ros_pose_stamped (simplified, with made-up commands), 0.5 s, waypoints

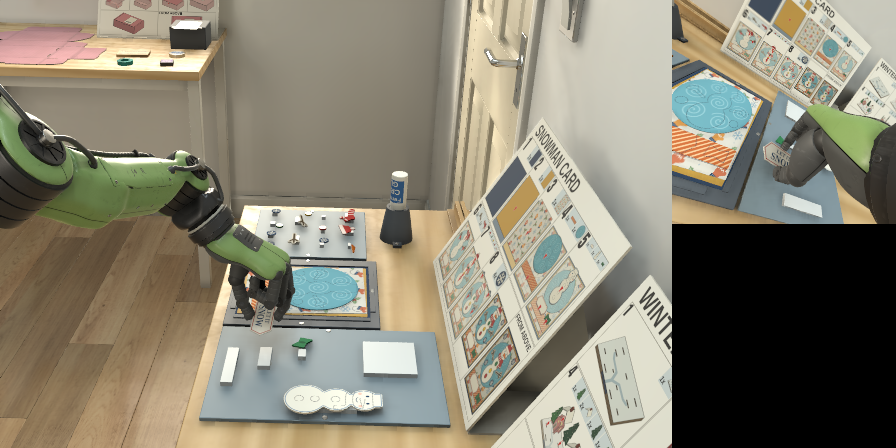R 312 -554 45, -1 -5 -100, 5 -100 5, 15, tips 13 25 124, 15 65 125, 6 45 63, -10 43 56. Base. Camera -565 -838 645, 87 19 -45, 22 -98 2
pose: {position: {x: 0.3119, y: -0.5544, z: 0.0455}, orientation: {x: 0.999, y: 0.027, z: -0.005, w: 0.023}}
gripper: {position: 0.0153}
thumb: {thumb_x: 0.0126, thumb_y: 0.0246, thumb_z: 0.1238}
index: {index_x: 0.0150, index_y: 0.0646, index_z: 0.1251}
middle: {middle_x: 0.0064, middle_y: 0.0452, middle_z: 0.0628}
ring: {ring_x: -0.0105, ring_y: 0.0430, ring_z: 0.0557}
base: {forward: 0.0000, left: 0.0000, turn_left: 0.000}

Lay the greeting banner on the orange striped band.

pose: {position: {x: 0.3158, y: -0.5535, z: 0.0455}, orientation: {x: 0.999, y: 0.027, z: -0.009, w: 0.023}}
gripper: {position: 0.0000}
thumb: {thumb_x: 0.0146, thumb_y: 0.0362, thumb_z: 0.1220}
index: {index_x: 0.0163, index_y: 0.0552, index_z: 0.1226}
middle: {middle_x: 0.0064, middle_y: 0.0444, middle_z: 0.0633}
ring: {ring_x: -0.0107, ring_y: 0.0421, ring_z: 0.0564}
base: {forward: 0.0762, left: 0.0050, turn_left: 0.133}
